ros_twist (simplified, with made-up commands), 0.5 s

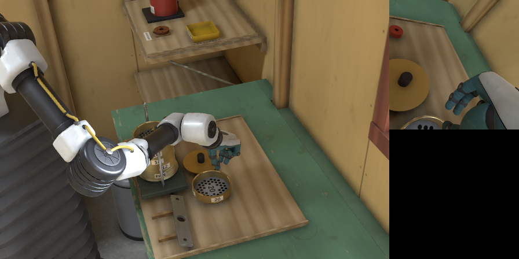R 375 -468 881, 0 0 -100, 100 5 0, 15, tips 15 32 124, 24 62 125, 6 62 125, -10 40 66, -21 39 60. Base. Camera -495 -1131 1820, 61 52 -60, 61 -79 -7

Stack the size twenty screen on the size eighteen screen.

twist: {linear: {x: 0.002, y: 0.001, z: -0.025}, angular: {x: 0.00, y: 0.00, z: 0.02}}
gripper: {position: 0.016}
thumb: {thumb_x: 0.000, thumb_y: 0.000, thumb_z: 0.000}
index: {index_x: 0.000, index_y: 0.000, index_z: 0.000}
middle: {middle_x: 0.000, middle_y: 0.000, middle_z: 0.000}
ring: {ring_x: 0.000, ring_y: 0.000, ring_z: 0.000}
little: {little_x: 0.000, little_y: 0.000, little_z: 0.000}
cmd_vel: {linear: {x: 0.000, y: 0.000}, angular: {z: 0.000}}
